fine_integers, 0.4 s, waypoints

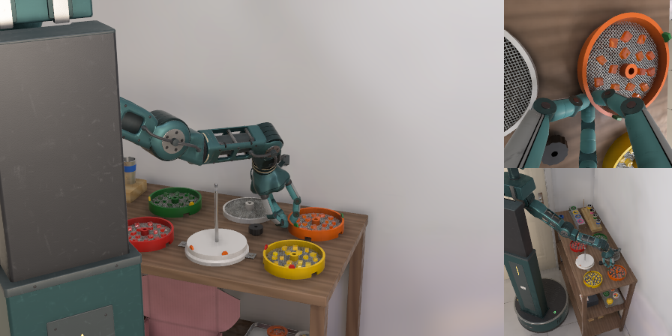R 139 -616 23, -19 -31 -93, -98 5 18, 2, tips 0 -6 150, 12 7 153, -7 4 152. Base. Camera -1288 316 830, 80 -47 -37, -50 -86 0
13912,-61628,2317,19451,-19794,1316,192,0,-619,15017,1153,666,15336,-716,414,15176,0,0,0

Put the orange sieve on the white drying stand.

13919,-61597,4731,19455,-19795,1303,0,0,181,14566,-758,-541,14134,808,-500,14168,-37,0,2
